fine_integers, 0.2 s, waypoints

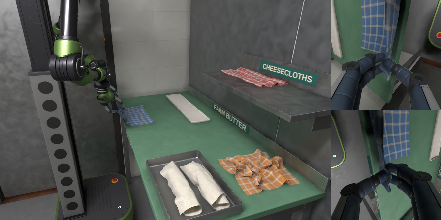R 220 -71 896, 60 0 -80, 80 0 60, 0, tips 0 -3 141, 12 8 145, -12 8 145. L 213 162 895, 60 0 -80, -80 0 -60, 0, tips 0 4 145, 12 -9 147, -12 -8 147. Base. Camera 103 -1269 1393, 28 88 -39, 95 -31 -1
21998,-7064,89558,18469,18510,6175,0,0,-310,14105,1151,793,14533,-1152,821,14545,21344,16203,89493,-18577,18493,-6191,0,0,443,14538,1151,-865,14717,-1152,-789,14694,0,0,0

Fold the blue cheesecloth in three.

21784,-7021,91945,18527,18587,6056,0,0,843,13495,1152,-467,13958,-1151,-422,14000,21033,16294,91923,-18584,18534,-6117,0,0,-1008,13736,1151,380,14169,-1151,347,14136,2,-10,0
